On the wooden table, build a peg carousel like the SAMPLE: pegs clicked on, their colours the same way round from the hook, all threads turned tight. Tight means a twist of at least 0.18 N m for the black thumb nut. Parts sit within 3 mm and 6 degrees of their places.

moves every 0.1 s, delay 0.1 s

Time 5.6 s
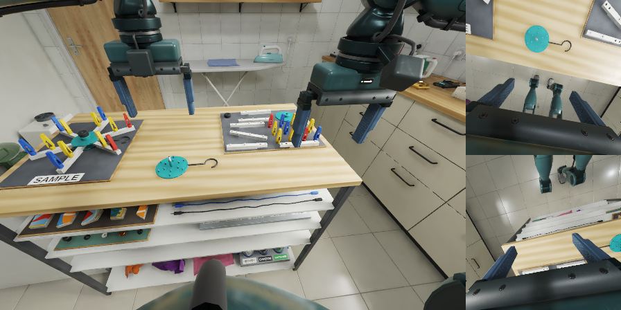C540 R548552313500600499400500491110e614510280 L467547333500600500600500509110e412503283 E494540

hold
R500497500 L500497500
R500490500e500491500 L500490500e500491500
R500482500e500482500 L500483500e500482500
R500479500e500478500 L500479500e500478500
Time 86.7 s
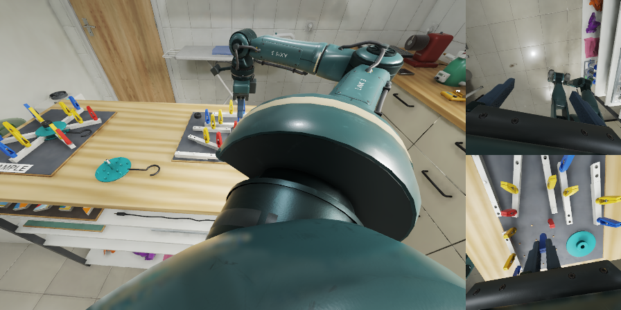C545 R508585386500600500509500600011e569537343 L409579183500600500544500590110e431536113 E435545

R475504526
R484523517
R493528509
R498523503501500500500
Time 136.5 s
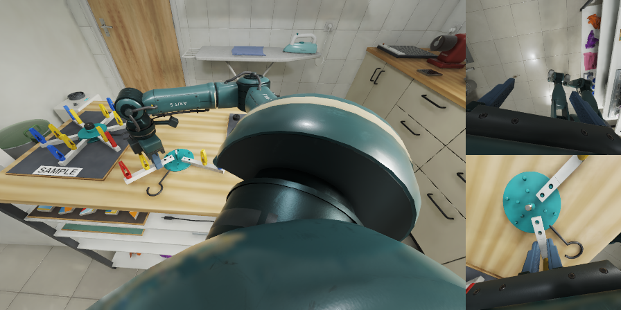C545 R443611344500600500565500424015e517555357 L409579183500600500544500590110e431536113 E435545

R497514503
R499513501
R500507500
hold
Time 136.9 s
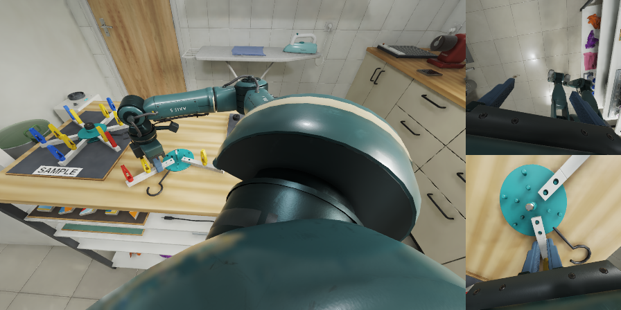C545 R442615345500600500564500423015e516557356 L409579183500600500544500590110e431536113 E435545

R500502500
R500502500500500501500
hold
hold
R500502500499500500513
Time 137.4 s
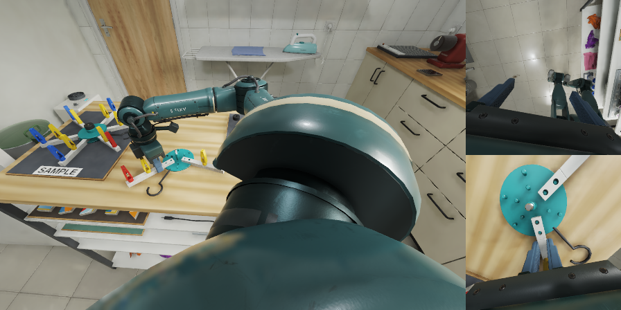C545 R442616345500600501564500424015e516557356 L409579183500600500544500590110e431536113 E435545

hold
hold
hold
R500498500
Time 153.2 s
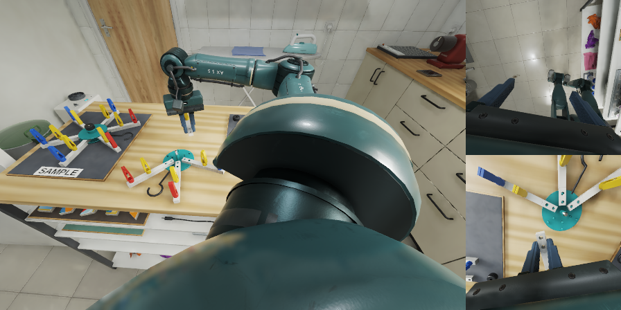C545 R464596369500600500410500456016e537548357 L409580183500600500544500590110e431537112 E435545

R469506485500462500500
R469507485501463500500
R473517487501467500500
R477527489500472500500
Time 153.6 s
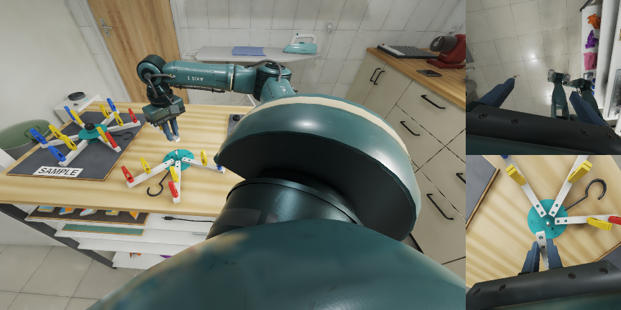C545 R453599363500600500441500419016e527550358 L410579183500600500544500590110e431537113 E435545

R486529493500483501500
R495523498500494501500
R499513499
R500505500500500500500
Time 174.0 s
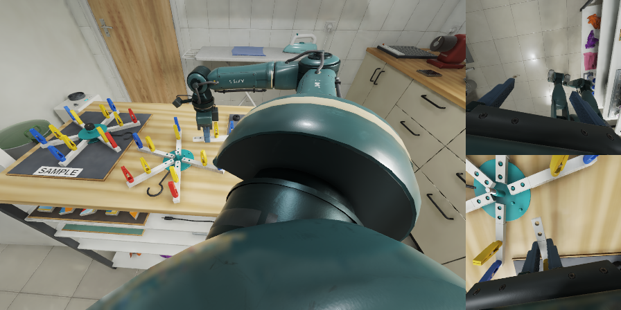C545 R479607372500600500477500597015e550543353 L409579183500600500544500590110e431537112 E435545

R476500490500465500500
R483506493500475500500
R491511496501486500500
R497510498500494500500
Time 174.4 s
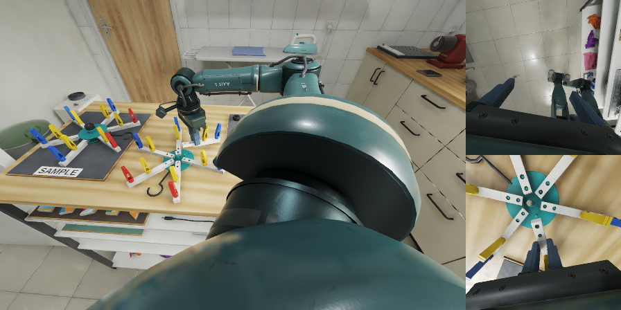C545 R471608368500600500440500580015e544546355 L410579183500600500544500590110e431537113 E435545

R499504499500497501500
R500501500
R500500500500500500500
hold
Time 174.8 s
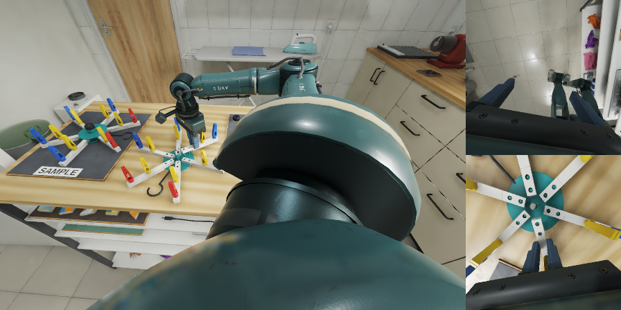C545 R470610368499600500435500576015e544546355 L409579183500600500544500590110e431537113 E435545

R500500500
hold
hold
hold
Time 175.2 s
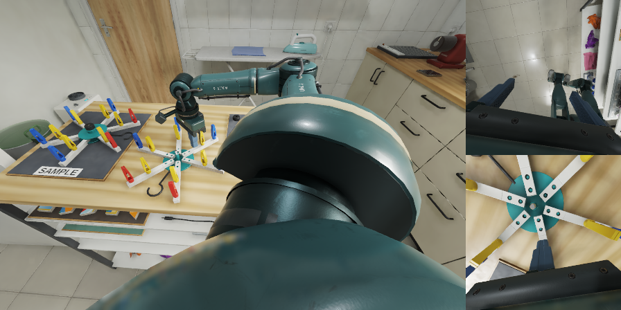C545 R470610368500600500435500576000e543546355 L409579183500600500544500590110e431537113 E435545

hold
R500489500500500500530
R500476500
R500464500500501500500
R499461500500502500500
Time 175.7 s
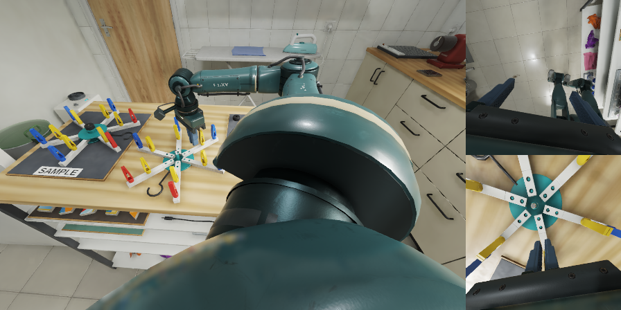C545 R470606368500600500435500576012e544546355 L409579183500600500544500590110e431537112 E435545

R499474501
R500491501500501500500
hold
R500500500
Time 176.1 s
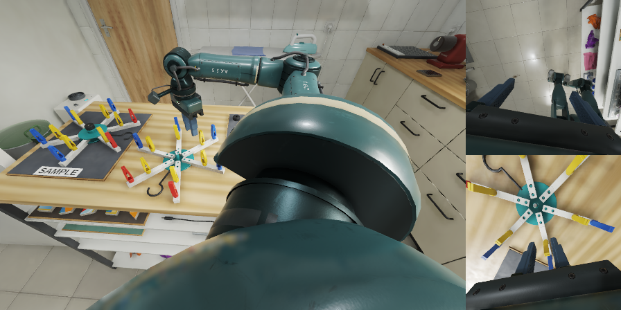C545 R470595368500600500436500577030e544544355 L409579183500600500544500590110e431537113 E435545

hold
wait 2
R500511499
R501521499500499500500
R501529499
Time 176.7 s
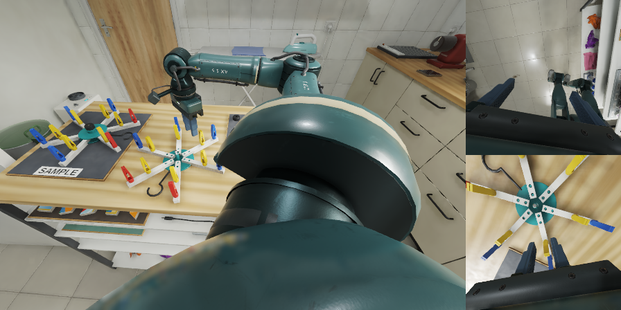C545 R470596368500600500437500577030e544545355 L409579183500600500544500590110e431537113 E435545

R500531500500499500500
R500530500
R500526500
R500521500
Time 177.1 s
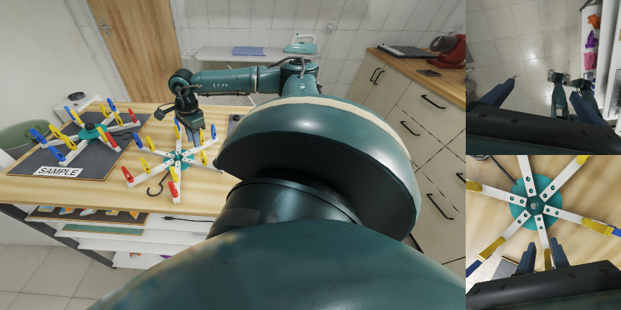C545 R470610368500600500436500576030e543547355 L409579183500600500544500590110e431537112 E435545

R500516500
R500509500
hold
hold
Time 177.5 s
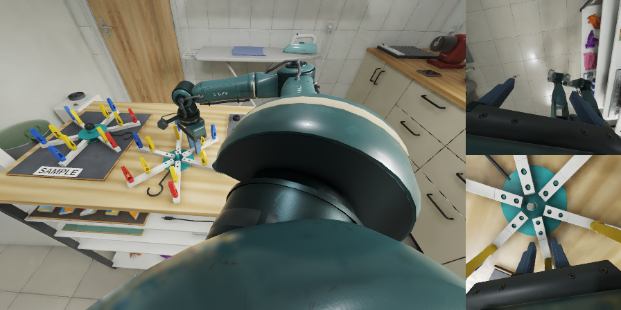C545 R470616368500600500436500576030e543548355 L409579183500600500544500590110e431537112 E435545

R500500500500500500470
hold
hold
hold
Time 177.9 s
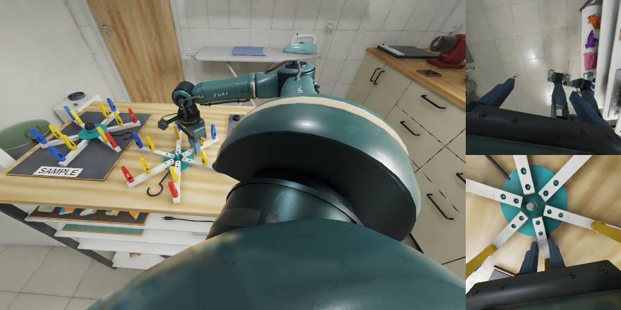C545 R470616368500600500436500576017e543548355 L409579183500600500544500590110e431537113 E435545

hold
hold
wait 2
R500489500
R500480500
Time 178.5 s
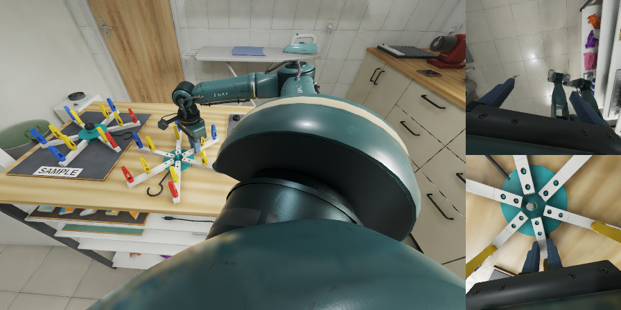C545 R470616368500600500436500576015e543548355 L409579183500600500544500590110e431537112 E435545

R500484500
R500494500500499500500
hold
hold
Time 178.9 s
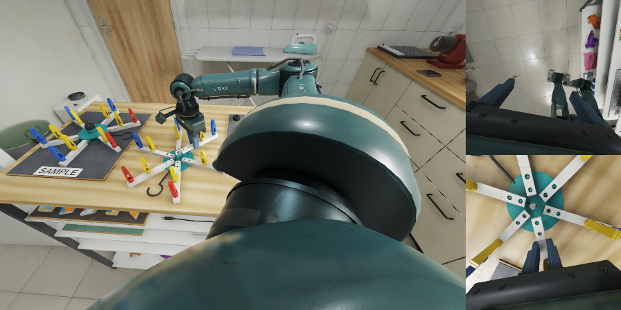C545 R470611368500600500435500576015e544547355 L409579183500600500544500590110e431537112 E435545

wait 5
R499506500
R499513500500501500500
R500515500
R500513500
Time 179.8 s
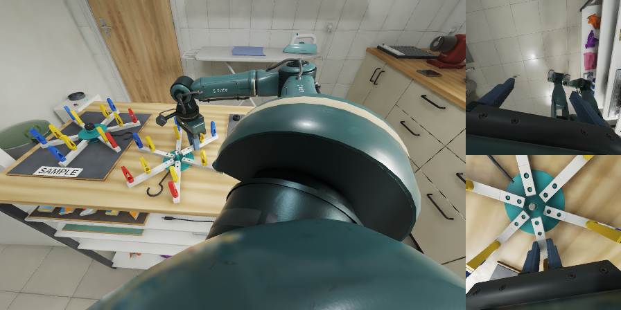C545 R470614368500600500435500576015e543548355 L409579183500600500544500590110e431537112 E435545

R500508500
hold
hold
R500503500500500500513
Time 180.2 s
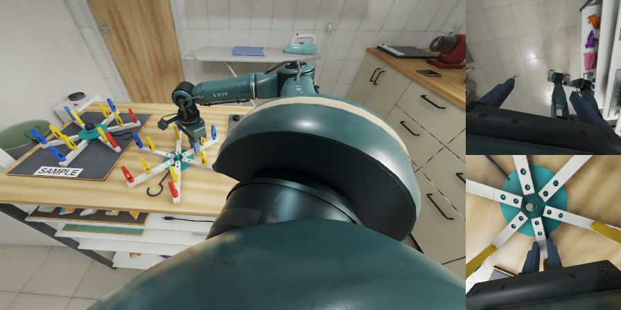C545 R470616368500600500436500576015e543548356 L409579183500600500544500590110e431537113 E435545

hold
hold
hold
R500498500 L500500501500499500460
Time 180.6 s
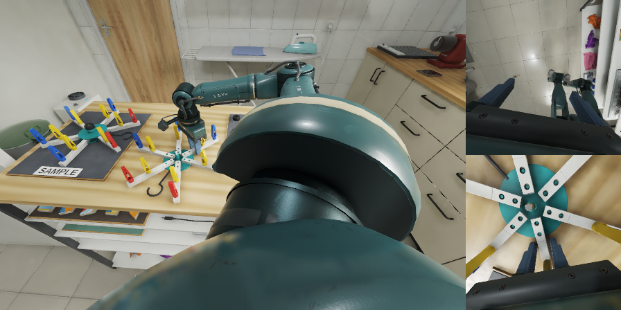C545 R470617368500600500436500576028e543548355 L410579183500600500544500590110e431537112 E435545

R500488500 L502502509501492500460
R500476500 L505504519501483499460
R500462500 L508505529501473498460
R502454501500500500522 L510506536502466497460
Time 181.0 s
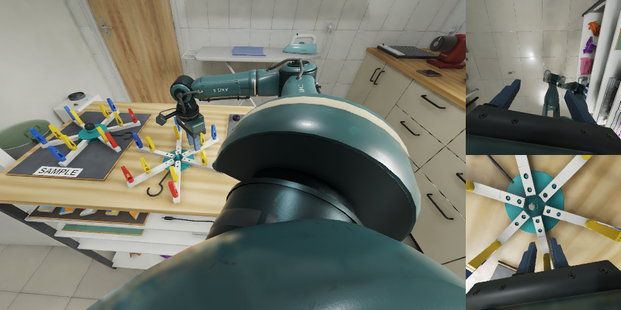C545 R470607368500600500436500576028e544546355 L411581191501600501522499598079e426533117 E435545

R511452505500501500500 L511508540502462497460
R523459508500502499500 L511508541502461497460e474478531
R538478513500504499500 L511507541502461496460e476478534
R549496517500505500500 L511507542502460496460
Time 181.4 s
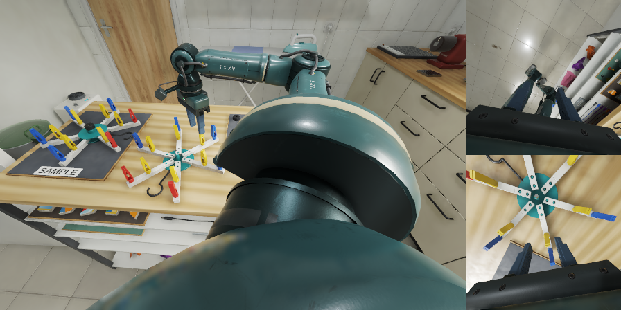C545 R477591370500600501437500578050e548543354 L416584206503600504473497596047e417526126 E435545

R553506518499505500500 L512508542501461495460
R553508518500505500500e538488479 L511508542501461495466
R553509518500505500500e535490477 L510508541501461495500
R553508519500505500500 L511508541501461494500
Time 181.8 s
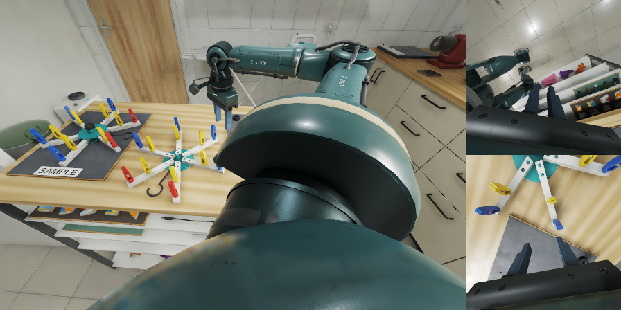C545 R499594377500600500443500582050e565537346 L421587223507599508425500566011e407519143 E435545

R555508519500505499500 L512508542500461494500e487491543
R553507518500505500500 L511507541500461494500e491490543
R553508518500505500500 L511508541500461493500e494492542
R554508519500505500500 L511508541500461492500e496495542
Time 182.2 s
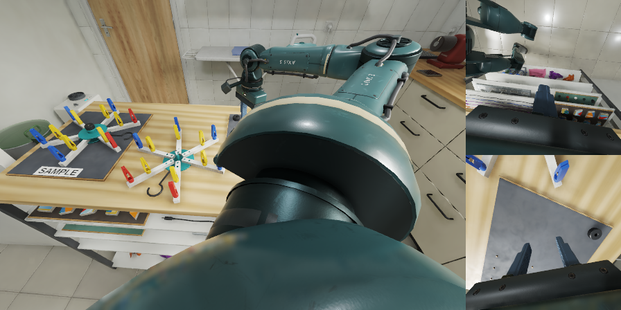C545 R523597385500600500450500586050e577532336 L426591241510599513401508514000e402515162 E435545

R553507519500505499500 L510507541499461492500
R554507519500505499500 L510507542498461492500
R553508518500505500500e508502491 L511508541498462491500
R553508518500505500500e507505492 L511507541498462491500
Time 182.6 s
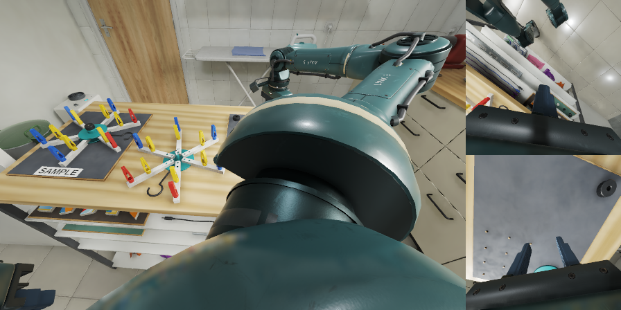C545 R548600394500600500457500590050e583530329 L431594261514598517414520453000e402513185 E435545

R554508518501505499500 L511507541498461491500
R552507518500505499500 L511507541498462491500
R552507518500505500500 L511508541497462490500
R548508517500504500500 L511508541497462489500
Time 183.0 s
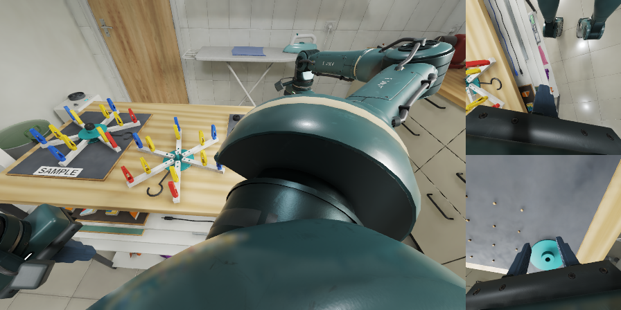C545 R571603401499600499464500593050e583532329 L436598278517596521456526414000e405514202 E435545

R533512512501503499500 L511508541497463489500e514503536
R517514507 L511508541496463489500
R507510503 L511507541496463488500
R503504501 L511507541496463488500
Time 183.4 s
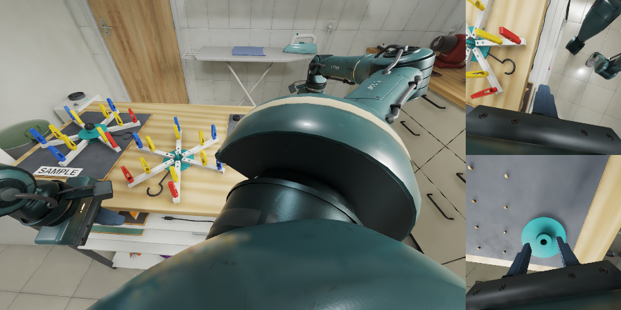C545 R581608404500600500466500594050e582535331 L441601294519595524505524403000e410515213 E435545

R500501500500501500500 L511507541496463488500
L511507540495464487500
L511507540495465487500
L510508537496467488500
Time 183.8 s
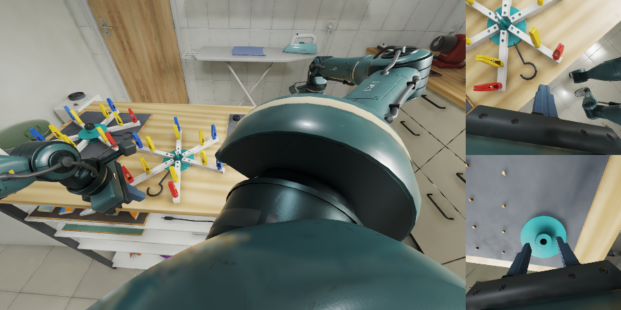C545 R581608404500600500467500594050e582535332 L446604311523593528558511419000e418520227 E435545

L507511525497477492500
L503514513498488495500
L500511505500495498500
L500505502
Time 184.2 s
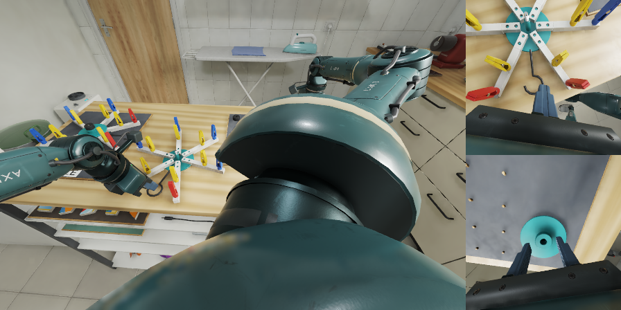C545 R581608404500600500467500594050e582535332 L448609321524592531580500440000e425527236 E435545

hold
hold
hold
hold
R502488500 L502504501
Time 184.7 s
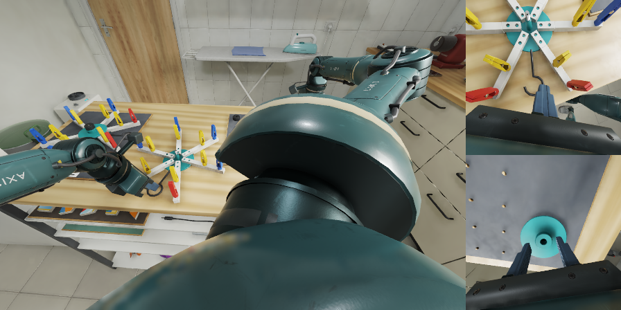C545 R581608404500600500467500594050e582535332 L448609321524592531580500440000e425527236 E435545

R504475501 L504509502e501508503
R506462502e502493497 L503510502e499512502
R507453502 L501509501e498512501
R508450502 L500508500
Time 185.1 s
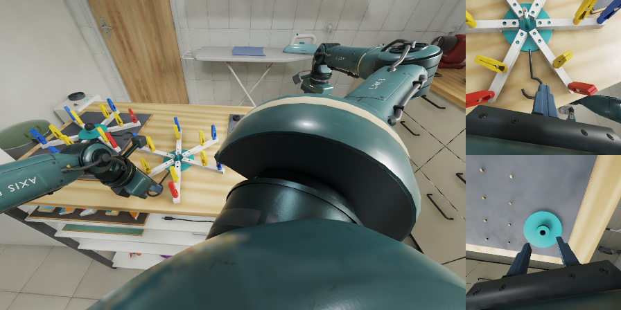C545 R583597405500600500467500594050e582533331 L449613322524592532580500440000e425530237 E435545

R508452502 L500508499
R506461502 L500508500
R504474502 L500508500e498510500
R502487501 Le498508500
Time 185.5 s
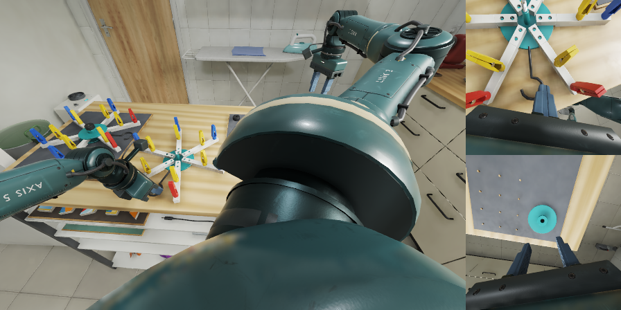C545 R586577406500600500467499594050e580527331 L449615322524592532580500440000e424534237 E435545

R500496501 L500506500499500500500
hold
R500500501
hold
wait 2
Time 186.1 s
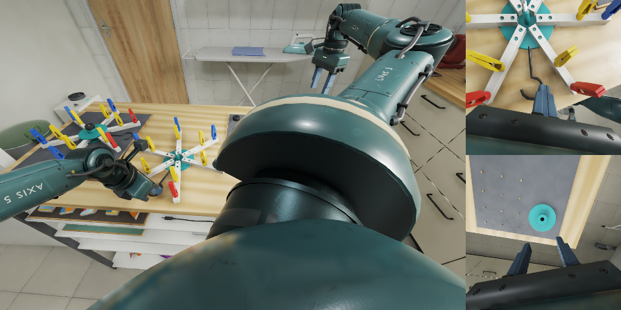C545 R586576406500600500467500594050e580527331 L449615322524592532580500440000e424534237 E435545

hold
hold
R499501502
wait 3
R499498500 L500505500
R498499500 L500504500
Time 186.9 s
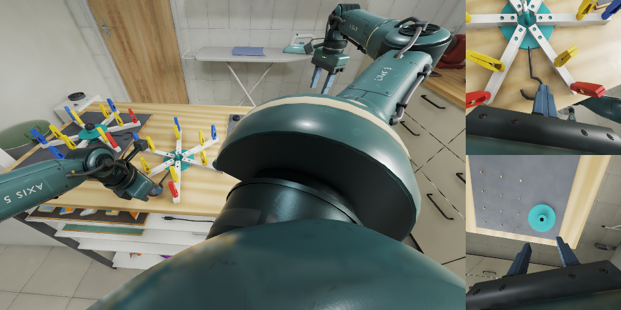C545 R586576406500600500467500594050e580527332 L449615322524592532580500440000e424534237 E435545

R496516499
R493536498
R492546498
R491548498
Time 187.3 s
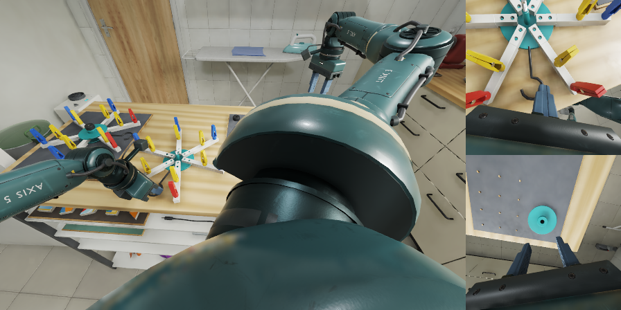C545 R584582406500600500467500594050e581528331 L449615322524592531580500440000e424534237 E435545

R492546498e502515501
R492543499e500514502
R495534499e499511503
R498523499
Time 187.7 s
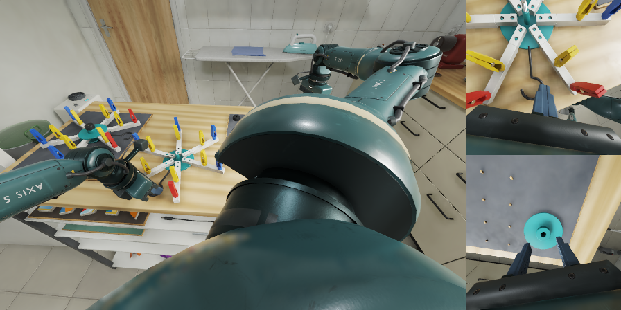C545 R581602405500600500467500594050e582534331 L449615322524592531580500440000e424534237 E435545

R500512500
hold
R500501501
hold
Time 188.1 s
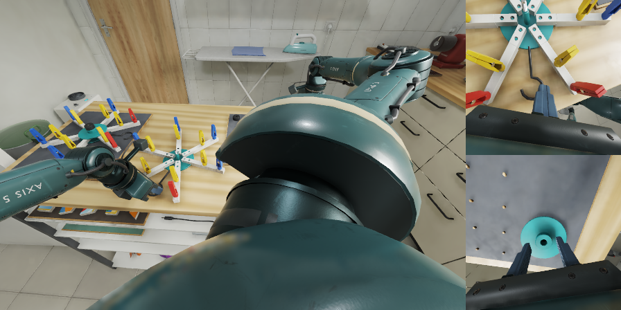C545 R580608405500600500467500594050e582536332 L449615322524592531580500440000e424534237 E435545

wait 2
R501489501
R503475501
R506461502
R507454503
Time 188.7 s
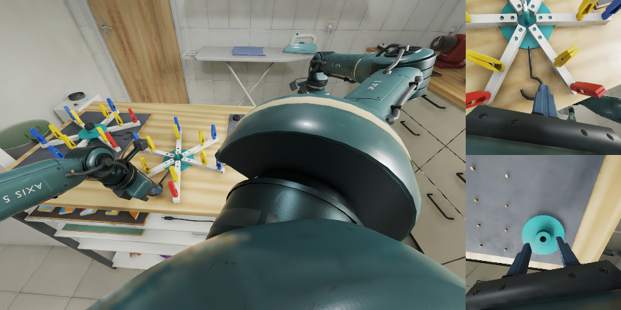C545 R581603405500600500467500594050e582534331 L449615322524592531580500440000e424534237 E435545

R508450503
R507452503
R505462502e496491504
R503474502e497496503
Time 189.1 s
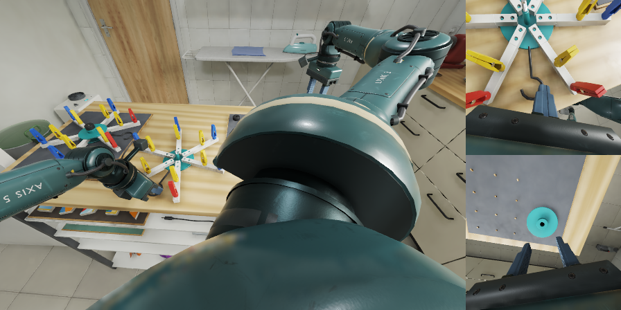C545 R584580406500600500467500594050e581527331 L449615322524592532580500440000e424534237 E435545

R502487501
R501495501
hold
hold
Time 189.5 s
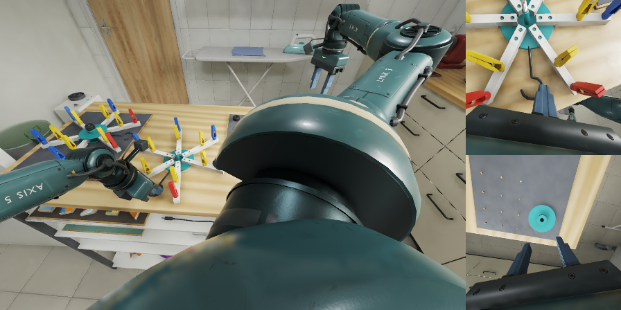C545 R585576406500600500467500594050e580527332 L449616322524592531580500440000e424534237 E435545

hold
R499499500
R498500500
R496516499
R494536498
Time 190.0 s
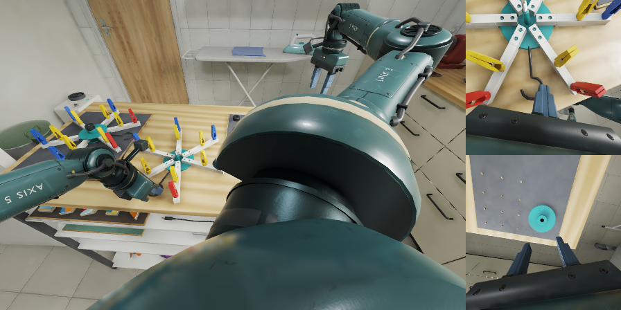C545 R585576406500600500467500594050e580527331 L449616322524592531580500440000e424534237 E435545

R493547498
R493549498
R493547498
R494543498e500513503
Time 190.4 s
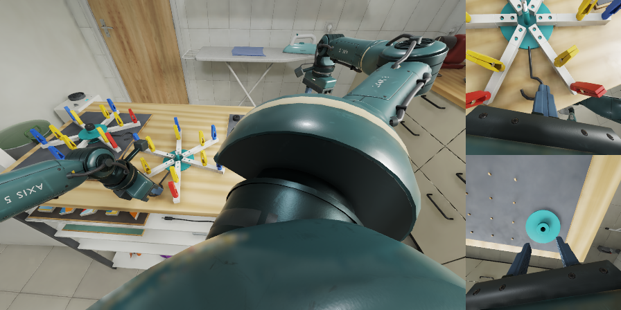C545 R582598405500600500467500594050e582533331 L449616322524592531580500440000e424534237 E435545

R496533499e499512504
R498522500e499508502
R500512500
R500505500
